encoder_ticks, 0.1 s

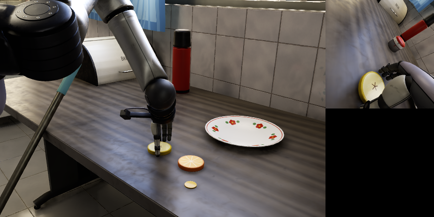R joints 115 4 -39 128 -40 60 35, 359 -342 766, 0 0 -100, 99 -13 0, 77, tips 13 -5 104, 18 84 105, 3 84 105, -10 84 102. Torso joints 715. Camera -427 -320 1156, 94 -4 -34, -4 -100 1
3361,2088,1602,3510,1587,2729,2442,77,13,-5,104,18,84,105,3,84,105,-10,84,102,715

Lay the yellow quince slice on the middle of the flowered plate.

3359,2088,1602,3509,1589,2730,2441,74,13,-2,104,18,82,105,3,82,105,-10,82,102,715
